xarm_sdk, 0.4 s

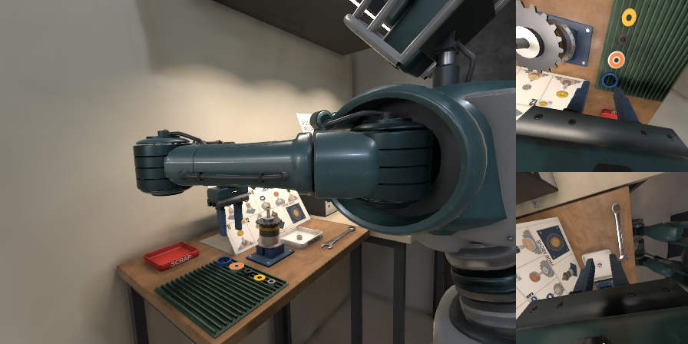R 409 -238 1070, -1 -1 -100, -100 0 1, 28. L 492 119 985, 0 0 -100, -1 100 0, 45. Base. Camera -59 558 1227, 70 -71 -13, -72 -70 -6
right.set_servo_cartesian([409.5, -238.4, 1070.4, 179.4, -0.6, -89.8])
right.set_gripper_position(214)
left.set_servo_cartesian([492.4, 118.6, 985.1, -179.8, 0.2, -179.2])
left.set_gripper_position(346)
base.move(0.0, 0.0, 0.0)

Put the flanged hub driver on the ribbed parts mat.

right.set_servo_cartesian([409.4, -238.3, 1070.2, 179.5, -0.5, -89.8])
left.set_servo_cartesian([464.8, 62.1, 1041.6, -179.8, 0.0, -179.2])
base.move(-0.2, 0.1, 0.0)
